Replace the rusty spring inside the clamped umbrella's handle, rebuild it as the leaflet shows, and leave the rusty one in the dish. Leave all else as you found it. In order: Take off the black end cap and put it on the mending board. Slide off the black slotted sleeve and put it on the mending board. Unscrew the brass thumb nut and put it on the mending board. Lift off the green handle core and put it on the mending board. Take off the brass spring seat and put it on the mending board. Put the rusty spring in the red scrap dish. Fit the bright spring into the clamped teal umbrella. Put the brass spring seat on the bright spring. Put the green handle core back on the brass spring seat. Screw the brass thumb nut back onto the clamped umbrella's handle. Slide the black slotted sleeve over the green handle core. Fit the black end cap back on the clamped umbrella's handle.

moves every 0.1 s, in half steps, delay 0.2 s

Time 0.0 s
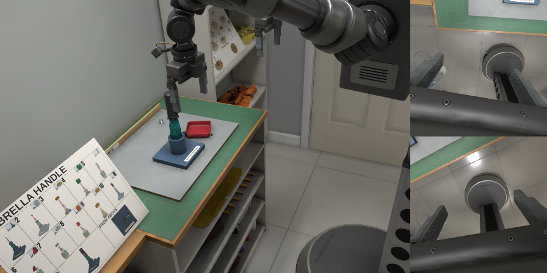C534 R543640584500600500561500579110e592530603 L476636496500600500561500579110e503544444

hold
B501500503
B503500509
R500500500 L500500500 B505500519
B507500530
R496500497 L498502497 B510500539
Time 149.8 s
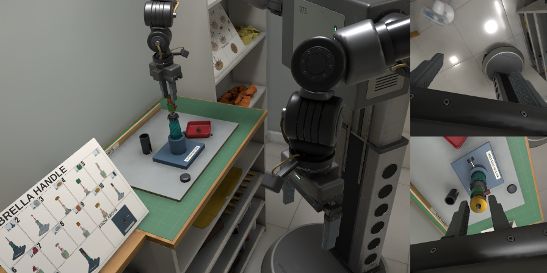C534 R452664555500600500592500461032e469568608 L531637375500600500463500593110e589544372

R498498501500378500500
R500498500500378500500
R500500500500380500500
R500500500500378500500e499504503
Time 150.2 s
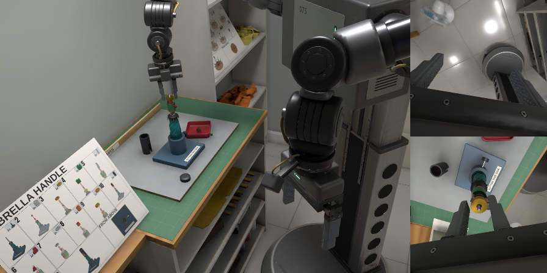C534 R452664556500600500591500541032e469568608 L530636375500600500463500593110e589544372

R500500500500380500500
R500500500500404500500
R500500500499448498500
hold
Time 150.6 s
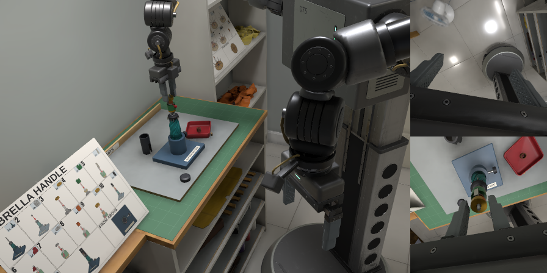C534 R452665556500600500535500594032e469568608 L530636375500600500463500593110e589544372

R500500500
R500500500500502500486
hold
hold
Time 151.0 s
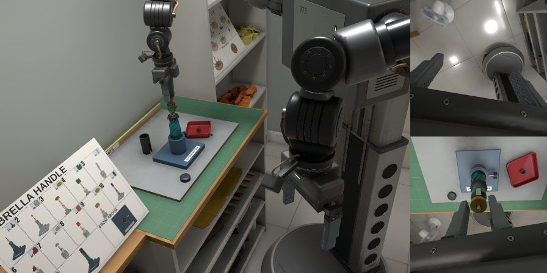C534 R452664555500600500528500596032e469568608 L531637375500600500463500593110e589544372

hold
hold
hold
R500500500501524502492
R501500502501566502500
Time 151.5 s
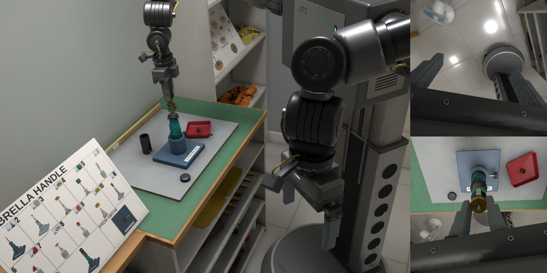C534 R452664555500600500529500596025e469568608 L531636375500600500463500593110e589544372

R501500502500600500500
R501500502500614500500
R500500500500614500500e499506503
R502500499500614500500
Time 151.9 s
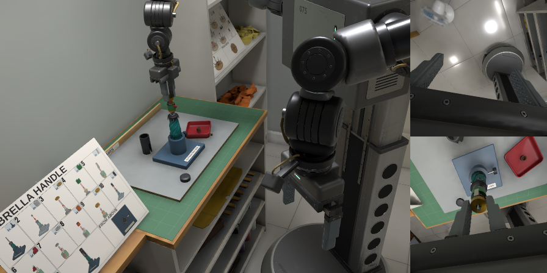C534 R452664556500600500576500565025e469570609 L530637375500600500463500593110e589544372

R502500499500614500500
R502500499500616500500e499508503
R502500499500614500500
R500500500500616500500
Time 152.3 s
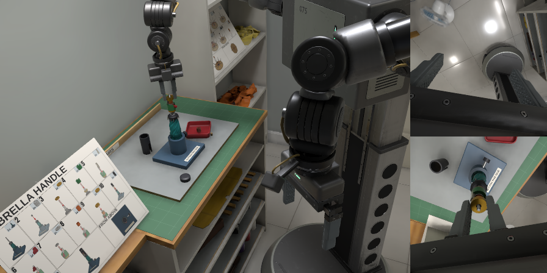C534 R452664556500600500600500491025e469572609 L530636375500600500463500593110e589544372

R499500498500614500500e498506501
R499500498500616500500
R499500498500616500500
R500500500500616500500
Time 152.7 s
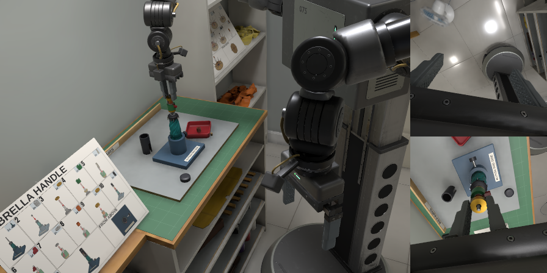C534 R452664555500600500564500423026e469573609 L531636375500600500463500593110e589544372

R500500500500590500500e500502500
R502500499500552500500
hold
hold
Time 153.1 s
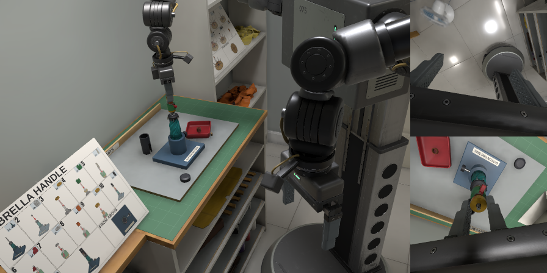C534 R452665555500600500509500400026e469574610 L531637375500600500463500593110e589544372

hold
R500500500500500500511
hold
hold
hold
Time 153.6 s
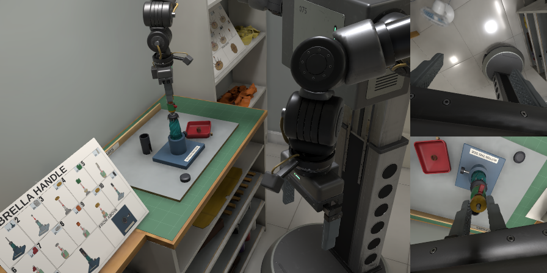C534 R452665555500600500507500400028e469574610 L531636375500600500463500593110e589544372

hold
hold
R500500500500476500500
R500500500500432500500
R500500500500396500500
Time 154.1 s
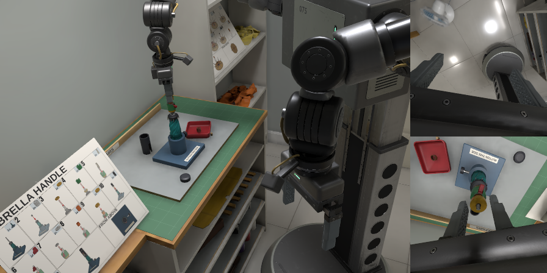C534 R452665555500600500508500400036e469574610 L530636375500600500463500593110e589544372

R500500500500382500500
R503488501500404500500e503482498
R503468501500448500500
R494444501498482501520e513456502
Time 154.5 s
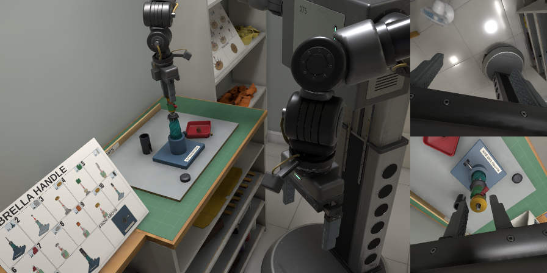C534 R452664555500600500574500433036e469573609 L530637375500600500463500593110e589544372

R482432505500490500500e516444500
R463442512500482500500e514452497
R440474515500472500500
R424506520500466500500
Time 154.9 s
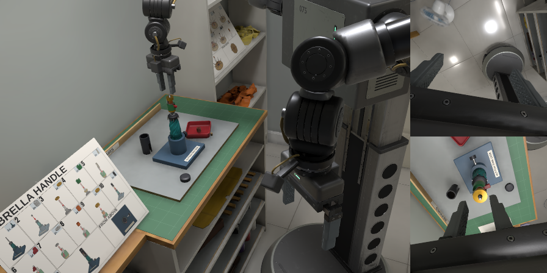C534 R450654556500600500581500441049e472564610 L531636375500600500463500593110e589544372

R420526522500464500500
R425538522500462500500
R431546520500460500500
R443552516501460502500
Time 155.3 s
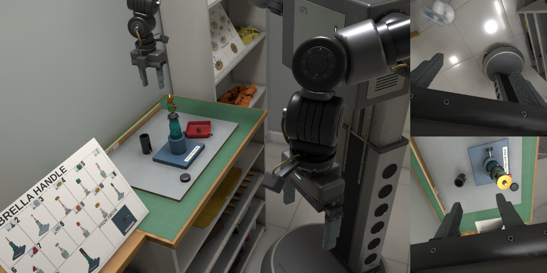C534 R434656560500600500594500465056e469566606 L530636375500600500463500593110e589544372

R451556514501462502500
R460564511501462502500e482554485
R468568509500462500500e483566491
R479576507500460500500e486560487
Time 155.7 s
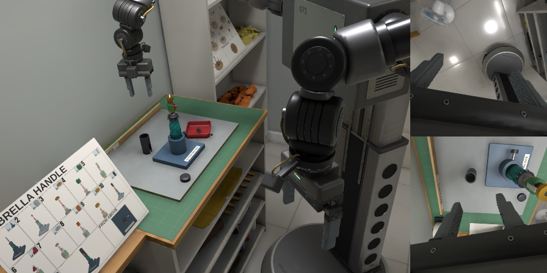C534 R424665563500600500599500488056e466573601 L531636375500600500463500593110e589544372

R487580505498460501500e490558490
R494584501499460503500e492560491
R498584501499462503500
R500586500501464502500
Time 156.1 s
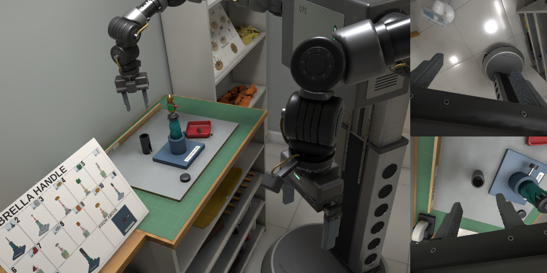C534 R420681564501600500599499515056e463586598 L530636375500600500463500593110e589544372

R500580500500466500500
R500568500500470500500
R501552502500476500500
R500530500500486500500
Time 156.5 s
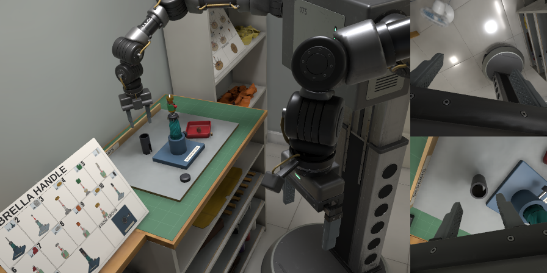C534 R420699564500600500591500542056e462595594 L530636375500600500463500593110e589544372

hold
hold
hold
R501518502
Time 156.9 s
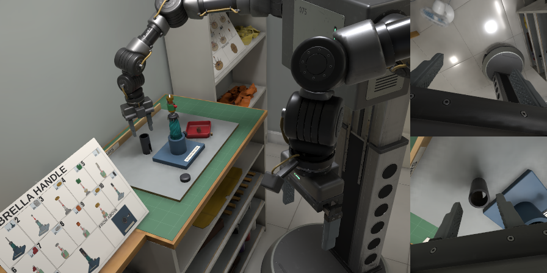C534 R420703564500600500588500547056e462598593 L531636375500600500463500593110e589544372

R501540502
R501556502
R500560500
R500560500
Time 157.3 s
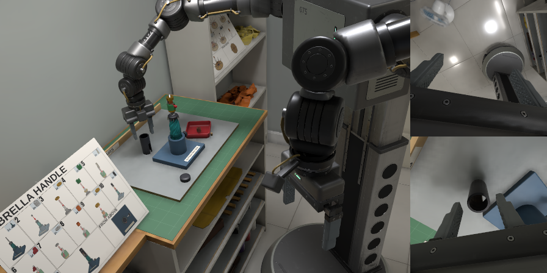C534 R420709564501600500588499547056e462602591 L531636375500600500463500593110e589544372

R502558499
R500548500
R500538500
R501520502
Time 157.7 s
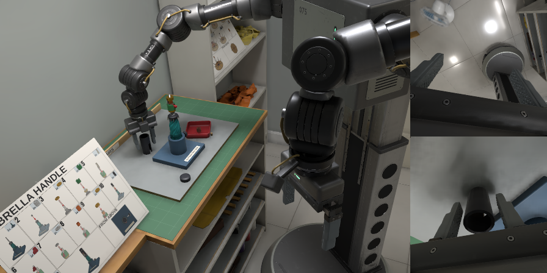C534 R420722564501600500588499547056e462611587 L531636375500600500463500593110e589544372

R500506500
hold
R500500500499500503474
hold
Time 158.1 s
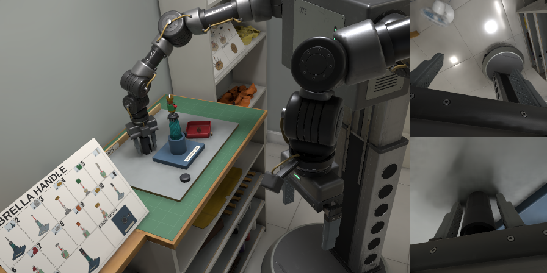C534 R420724564500600500588500547056e463613586 L530636375500600500463500593110e589544372

R500500500500500500500
R500498500
hold
hold
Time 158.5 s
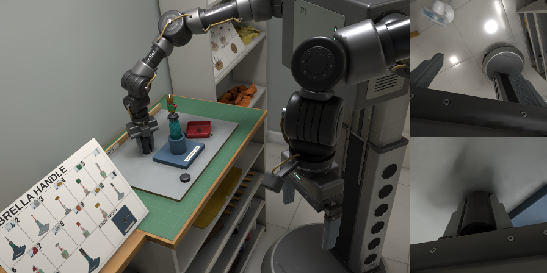C534 R420724564500600500588500547037e463613586 L530637375500600500463500593110e589544372

R500500500500500500492
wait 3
R500480500
R500458500
R500432500
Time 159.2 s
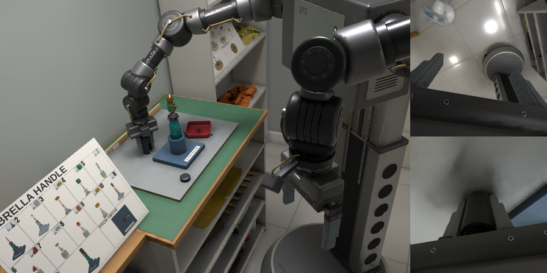C534 R420723564500600500588500547037e463612587 L530637375500600500463500593110e589545372

R503416501
R503398498
R508390498
R514384497
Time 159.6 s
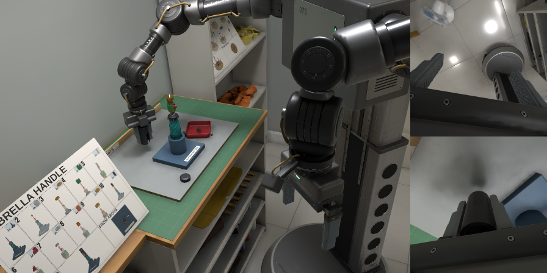C534 R420707564500600500588500547037e462600593 L530636375500600500463500593110e589544372

R524386493
R534386490
R542390490
R548394487
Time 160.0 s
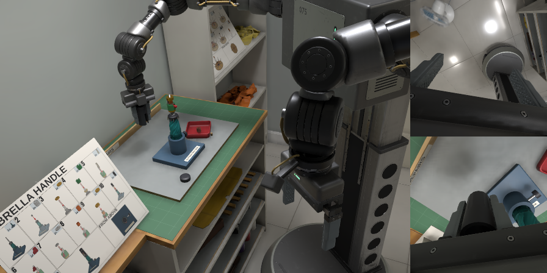C534 R425684563499600500588501547037e464585601 L530637375500600500463500593110e589544372

R552396487e521434529
R556398485e523432524
R559406483
R572434480
